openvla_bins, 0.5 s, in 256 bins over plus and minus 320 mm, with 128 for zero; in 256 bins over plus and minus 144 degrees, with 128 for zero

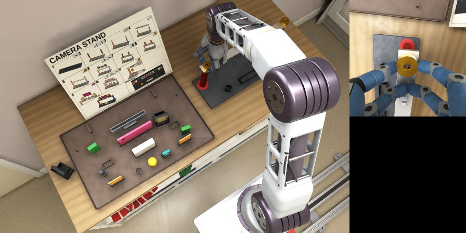R 134 -204 1054, -1 33 94, -63 -74 25, 25, tips 17 -21 147, 18 21 147, -18 6 142, -18 -6 142. Camera 1097, 0 -34 -94

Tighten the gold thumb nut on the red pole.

128 135 126 127 147 180 21 128 128 128 128 128 128 128 128 128 128 128 128
